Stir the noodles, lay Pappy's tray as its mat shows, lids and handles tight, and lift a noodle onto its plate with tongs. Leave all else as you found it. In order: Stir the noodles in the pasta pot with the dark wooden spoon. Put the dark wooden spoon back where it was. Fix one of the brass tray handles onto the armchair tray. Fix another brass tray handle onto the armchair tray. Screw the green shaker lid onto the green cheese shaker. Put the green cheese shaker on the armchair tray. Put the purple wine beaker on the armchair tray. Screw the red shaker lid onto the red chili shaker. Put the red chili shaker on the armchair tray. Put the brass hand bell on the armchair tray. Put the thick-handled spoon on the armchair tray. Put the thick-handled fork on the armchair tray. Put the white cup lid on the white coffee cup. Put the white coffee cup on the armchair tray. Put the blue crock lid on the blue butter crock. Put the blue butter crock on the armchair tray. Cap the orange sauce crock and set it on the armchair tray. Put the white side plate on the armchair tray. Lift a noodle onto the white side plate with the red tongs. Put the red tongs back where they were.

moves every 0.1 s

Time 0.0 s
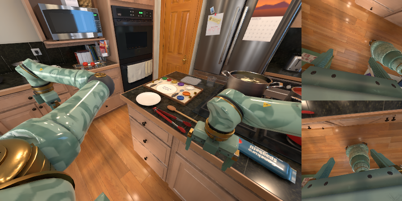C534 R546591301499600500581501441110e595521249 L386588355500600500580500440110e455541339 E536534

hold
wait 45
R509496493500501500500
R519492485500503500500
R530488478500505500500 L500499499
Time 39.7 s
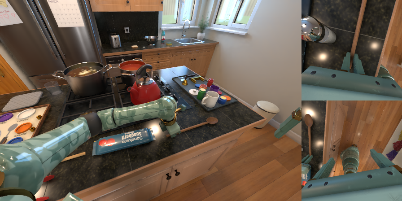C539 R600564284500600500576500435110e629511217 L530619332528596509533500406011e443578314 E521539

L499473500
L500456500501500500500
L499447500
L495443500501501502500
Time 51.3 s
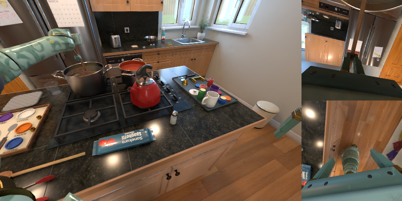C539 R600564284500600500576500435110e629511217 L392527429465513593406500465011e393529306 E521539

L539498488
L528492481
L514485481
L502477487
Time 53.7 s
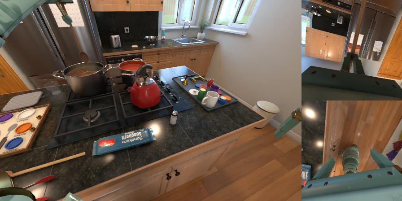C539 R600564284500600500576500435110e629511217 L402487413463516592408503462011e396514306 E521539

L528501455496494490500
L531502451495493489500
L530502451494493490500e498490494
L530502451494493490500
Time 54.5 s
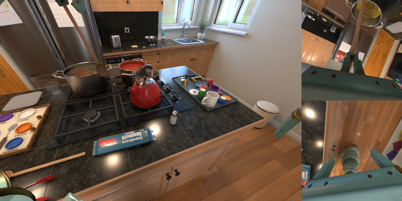C539 R600564284500600500576500435110e629511217 L426489375455538581419522445011e395507302 E521539

L533503451494493489500e510462484
L534506452494492488500
L535510453494491487500
L537516456493491486500
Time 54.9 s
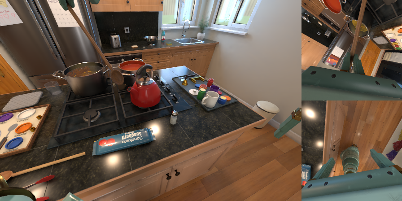C539 R600564284500600500576500435110e629511217 L441493353454553572432531434011e400491294 E521539

L538521459492490485500
L539527465492490484500
L540532471492490484500
L540536478492490484500
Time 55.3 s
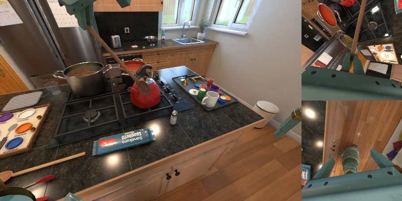C539 R600564284500600500576500435110e629511217 L457505340459570559449536422011e409479287 E521539

L540539483493490484500
L539543488493490484500e521502517
L538545492492490485500
L538547496492490484500
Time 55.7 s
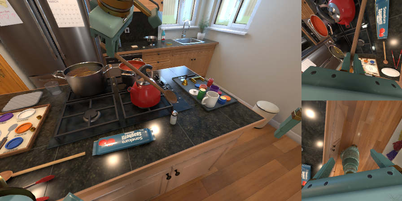C539 R600564284500600500576500435110e629511217 L473523335467583545470536412011e419478293 E521539

L539547497493490484500
L539547497493491484500
L538546496493491484500
L538547497493491484500
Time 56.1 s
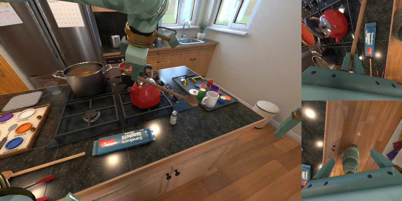C539 R600564284500600500576500435110e629511217 L487540334479592534488532406011e427484302 E521539

L538546497493491484500
L539546497494490484500
L539546498494490484500
L539546498493490484500
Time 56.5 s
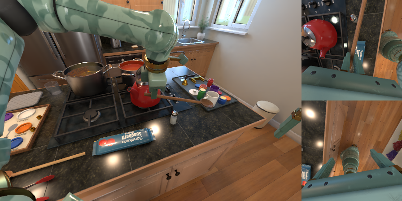C539 R600564284500600500576500435110e629511217 L505562333498598522510522403011e434494312 E521539

L539545498493491484500
L539545498494491484500
L538545498494491484500
L535547498494491485500
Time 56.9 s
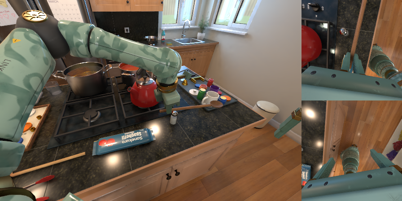C539 R600564284500600500576500435110e629511217 L521580332517598513526508404011e440507320 E521539

L530549498495492487500
L521552499497495491500
L512554500498497494500
L506554500
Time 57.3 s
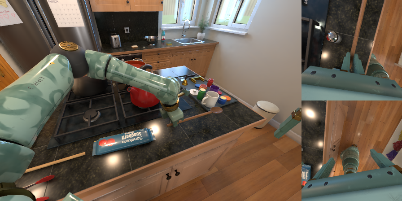C539 R600564284500600500576500435110e629511217 L529602331527596509534500406011e445522324 E521539

L502550500
L500539500501500499500
L499528499
L499517500
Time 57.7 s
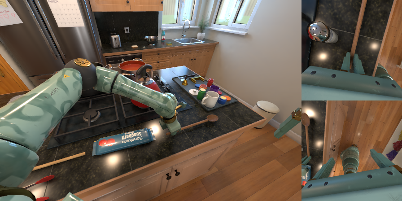C539 R600564284500600500576500435110e629511217 L529617331528596510534500406011e447533325 E521539

L499512500
L499506500
hold
L500500499
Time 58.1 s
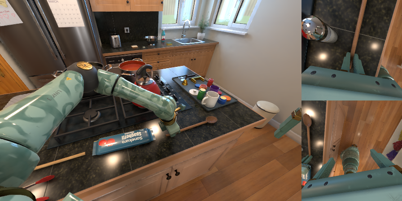C539 R600564284500600500576500435110e629511217 L529619332528596510534500406011e448536325 E521539

hold
L500500499500500500525
L500499500
hold
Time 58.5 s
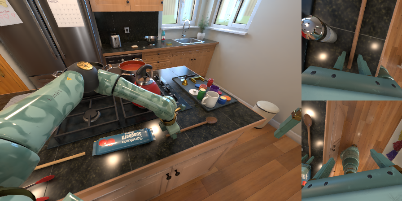C539 R600564284500600500576500435110e629511217 L529620331528596510534500406036e448536325 E521539

hold
hold
hold
L498488500
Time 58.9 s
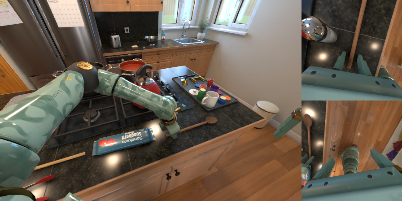C539 R600564284500600500576500435110e629511217 L529619331527596510534500406036e448536325 E521539

L493476500499498500500
L479468500498492502500e484471498
L466467501497487503500e474467496
Re501503500 L458465501496484504500e468469494
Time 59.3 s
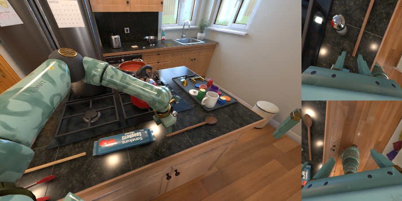C539 R600565284500600500576500435110e629511218 L519607332524597511546499411036e441527325 E521539

L456466501496484504500
L456466501495484505500
L458464501495483505500
L457465500495483505500
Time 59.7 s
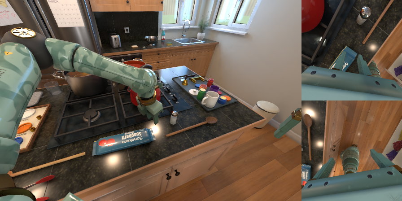C539 R600564284500600500576500435110e629511217 L504594333517598509563497423036e426515320 E521539

L456465500496484505500
L457465501496484505500
L457465501495483505500
L457465500495484504500
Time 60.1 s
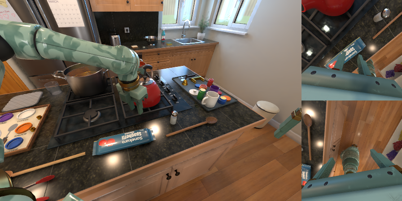C539 R600564284500600500576500435110e629511217 L486579334509599507580497440036e412506312 E521539

L457465501495484504500e470494480
L459467501496485505500e474501484
L463470501496486505500e478502486
L472477500497489504500
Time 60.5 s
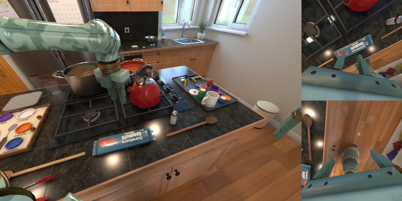C539 R600564284500600500576500435110e629511217 L467564334502600502592499460036e400505305 E521539

L481485500498493503500
L490492500499496502500
hold
hold
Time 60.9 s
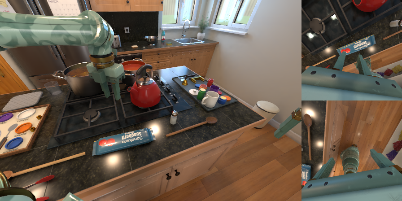C539 R600564284500600500576500435110e629511217 L464561334500600501594501465036e398505302 E521539

hold
hold
B501498502
B504492505
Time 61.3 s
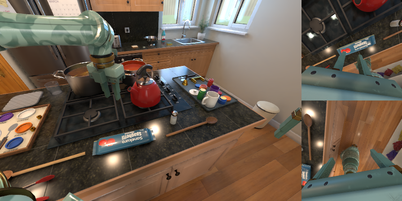C539 R600564284500600500576500435110e629511217 L464561334499600501594501465036e398504303 E521539

B507485509
B511479513
B514473517
B517467521
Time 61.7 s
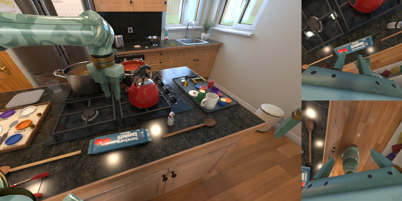C539 R600564284500600500576500435110e629511217 L464561334500600501594501465036e398505303 E521539

B520461525
B523457528
B526453530
B528449532
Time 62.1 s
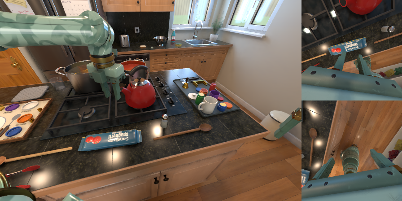C539 R600564284500600500576500435110e626511215 L464561334500600501594501465036e396505303 E521539

B529445535
B530443536
B531442537
B532441538
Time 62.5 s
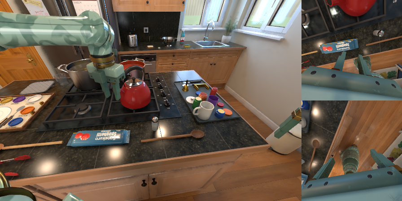C539 R600564284500600500576500435110e626511215 L464561334499600501594501465036e396505304 E521539

B532441538
B532441538
B531443537
B529445535
